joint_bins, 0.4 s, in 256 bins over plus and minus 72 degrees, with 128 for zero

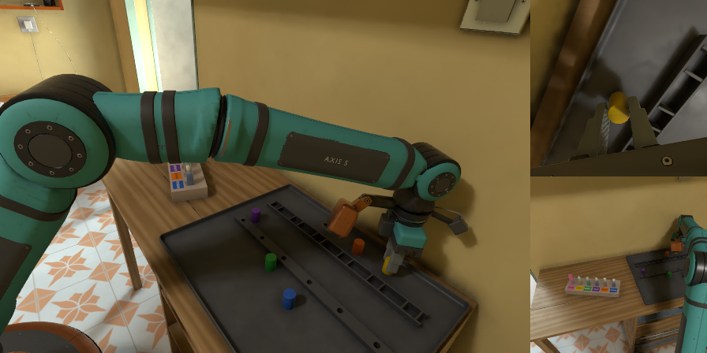R joints 32 31 74 0 75 -159, 813 -473 808, 0 0 -100, -80 -60 0, 23. Camera 289 -605 1278, 60 61 -51, 73 -68 5

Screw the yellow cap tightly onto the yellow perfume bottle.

124 121 127 128 136 120 42
